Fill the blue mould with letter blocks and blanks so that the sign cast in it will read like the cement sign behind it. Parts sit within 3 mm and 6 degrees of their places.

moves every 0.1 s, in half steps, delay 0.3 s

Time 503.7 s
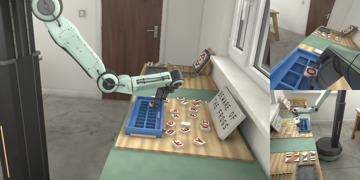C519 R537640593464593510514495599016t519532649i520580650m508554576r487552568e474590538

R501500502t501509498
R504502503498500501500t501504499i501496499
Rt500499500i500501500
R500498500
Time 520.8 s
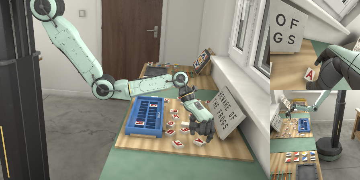C519 R579639500502600498563498423040t519515648i519596650m508553590r487549579e471594524

R498528501t500510500i500490500
R500508500t500511500i500490500
Rt500509500i500495500
Rt500497500
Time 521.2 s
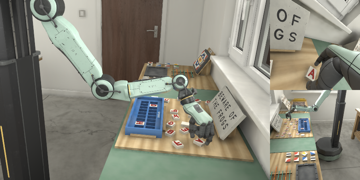C519 R579644500501600498564498423036t519518648i519593650m508553590r487549579e470594524

Rt501500500i501495499m500500499
R498496501t501504499i501492498m500500497r500500497
R493480508500498500500t501510498i501491498m500500496
R484462518498494501500m500500496r500500496
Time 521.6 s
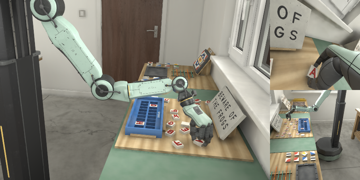C519 R579645500502600498564498423025t519526649i519587650m508553590r487549579e470594524

R465452539498486501500t500510499i501491499m500500496r500500497
R446452559496478502500m500500496r500500497
R432460572496472500500m500500496r500500497
R425470580496468500500m500500496r500501497
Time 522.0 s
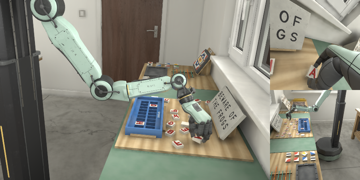C519 R578640502502600498565497424024t520525648i520584649m508553585r487549576e468595524

R422484583495468503500t501510498m500500496r500501497
R422496583495468503500
R422502583496468502500m500501497r500501497
R422502583496468502500
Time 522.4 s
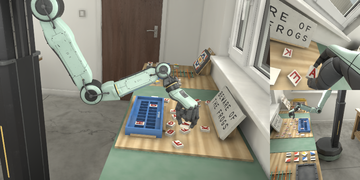C519 R564631517503600495579494439024t519525649i520584650m508553580r487549572e454603528

R422502583496468500500
R422506583497468499500r500501499
R429514575498468501500
R440524564498470501500
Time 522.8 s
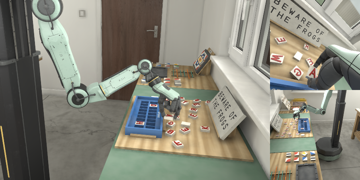C519 R547630535505600491591492460024t519526649i520584650m508554576r487551568e437609530

R461528543498480501500
R481528520500490500500
R494518507500496500500
hold
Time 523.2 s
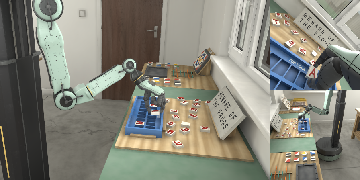C519 R531633552508599490598490483024t519526649i520584650m508554576r487552568e423611529

R500502500
hold
hold
R499508498502498499500
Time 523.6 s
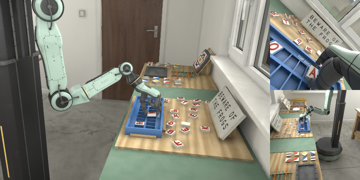C519 R529637555509599489599490488024t519526649i520584650m508554576r487552568e419611527

R500514496504498498500
R497512499
R495506504502500499500
R499504503511500504500
R503506496518500509500
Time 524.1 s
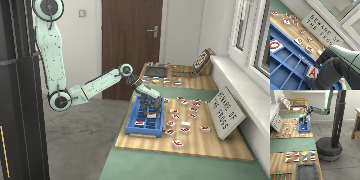C519 R529639554509599491599490489024t519526649i520584650m508554576r487552568e418611527

R502504495515500508500
hold
R500500500
hold
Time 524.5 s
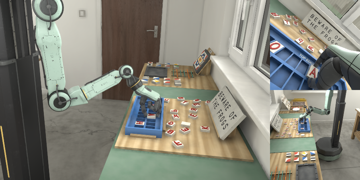C519 R529640554506600498599494488023t519527648i520585650m508554576r487552568e418611527

Rt501506499i501491498
R502500499t500502500i500497500
R502500499501500502500t500499500i500501500
R501500497
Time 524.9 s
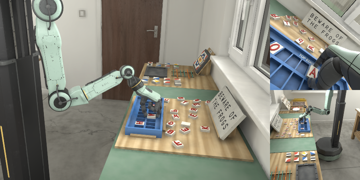C519 R529640554505600501599496488024t519527648i520585650m508554576r487552568e418611527

Ri500501500
Rt500499500i500501500
R500500500t500498500i500503500
R500492500t500494500i500507500m500499503r500499503
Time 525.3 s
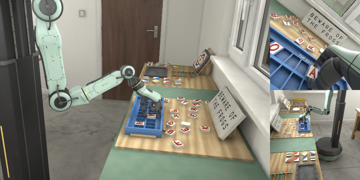C519 R529640554504600501599496488026t519525648i520586650m508554576r487552568e419611527

R501484502t500496500m500500507r500499506
R508476503500498500500t500498500i500503500m500500507r500499506
R520470504500496500500m500500507r500499507
R548468513500492500500i500499499m499499506r500499506
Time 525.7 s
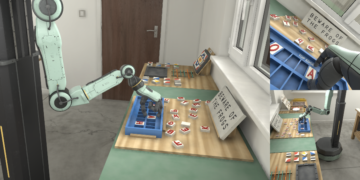C519 R529639554504600501599496488032t519521648i519591650m508553578r487551569e419611527

R575472522499488503500m499499505r500499504
R592484525499486503500i500499500m500500503r500499502
R600498528500486500500
R594516526499488498500
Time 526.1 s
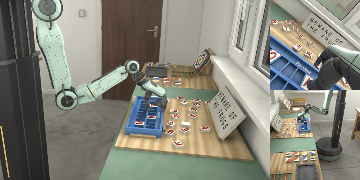C519 R536633556504600501600496492033t519520648i520592650m508552587r487549578e426611529

R579530522499488498500
R551536514500490500500
R522532505
R505520502
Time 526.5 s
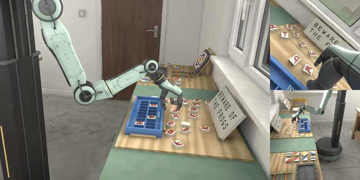C519 R557634562502600500600498503033t519520648i520591650m508553589r487548579e446606534

hold
hold
hold
R500520500t500501500i500498500
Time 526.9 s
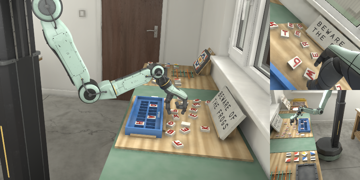C519 R562639563501600500600499506033t519520648i520591650m508553589r487548579e451604535

R500536500t500505500i500495500
R500528500t500508500i500492500
R500510500499500498500t500510500i501490500
Rt500510500i500495500
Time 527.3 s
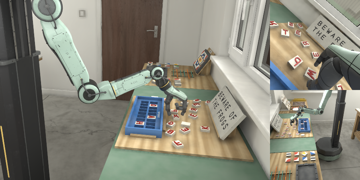C519 R562642563502600500600498506032t519521648i520590650m508553589r487548579e450604535

Rt500508500i500495500
Rt500498500i500498500
R499496498t500500499i501493498m500500499r500500499
R494480496500494500500t501505498i502490497m500500496r500500497
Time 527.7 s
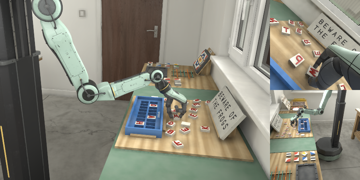C519 R562645563503600500600497506017t519531649i520582650m508553589r487548579e450604535

R485462492500484500500t501510498i501491498r500500496
R470456483499466498500m500500496
R455456475498450496500t501510498m500500496r500500497
R449462471497440495500i501491498m500500496r500500497
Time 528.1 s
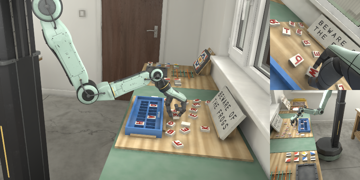C519 R561642563503600500600497510017t519530648i521578649m508553586r487549577e449605534

R446472470500438496500m500500496r500500497
R445480468501438497500m500500496r500501497
R444490467500434496500
R442498466500432496500m500500497r500501497
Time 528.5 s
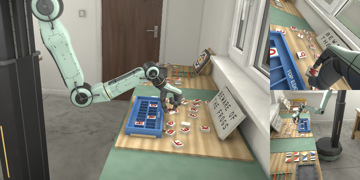C519 R551633558507600500588494546016t519531648i520579650m508553581r487549573e444607529

R439510465503430496500
R438520463503426496500m500501498r500501498
R445526468504434498500
R460526477502452499500r500502499
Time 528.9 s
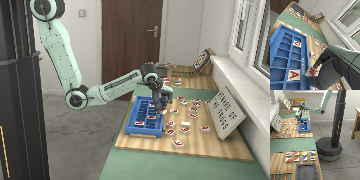C519 R539631551510599504555491583016t519531648i520579650m508553577r487550570e441608524

R478522486501472502500
R490510494501488502500
hold
hold
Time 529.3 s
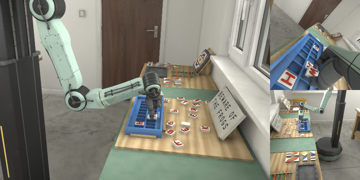C519 R528636545510599510515488598016t519531648i520579650m508554576r487551568e442607521

R500500500
R500504500498502501500
R499512503496502500500
R496512502
R494508496
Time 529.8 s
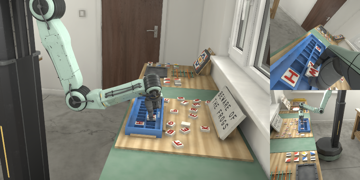C519 R528637544509599511512488599016t519531648i520579650m508554576r487552568e442607520

R496504497495502503500
R502504504487500510500
R504504505486500513500
R503502501493500508500
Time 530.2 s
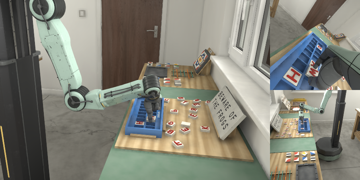C519 R527639544509599509513490599016t519531648i520580650m508554576r487552568e441608521

R500500500
hold
hold
R501500502t501504499i501495499
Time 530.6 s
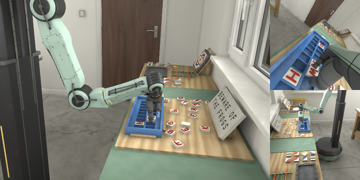C519 R527640544502600501513498599016t519531648i520580650m508554576r487552568e445606521

R503500501498500501500t501500500i500499500
Rt500499500i500501500
hold
R500500500i500502500
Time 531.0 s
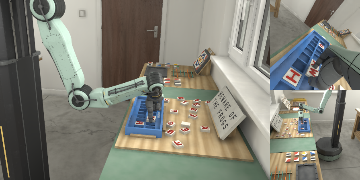C519 R527640545502600501513498599017t519531648i520580650m508554576r487552568e445606521

R500498500t500499500
R500492500t500495500i499506500m500500501r500500501
R501484502t500491500i499512500m500499506r500498505
R509478500500502500500i499509500m500498509r500497508
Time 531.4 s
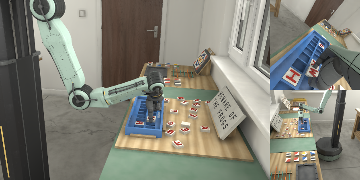C519 R527640545502600501513499599019t519529648i520581650m508554576r487552568e445606522

R524474500499504498500t500496500m500499509r500497508
R556476498499508494500m499500507r500499506
R586484499500512491500r500500504
R606492499499514489500r500500502
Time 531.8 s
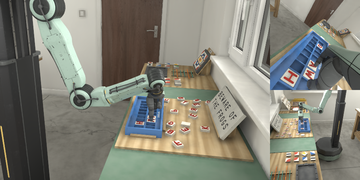C519 R529636545502600500515499599031t519521648i519591650m508552583r487549574e447606521

R614500497498516487500m500500501
R614512497498516486500m500500501
R606524499498514486500
R581528499499510489500
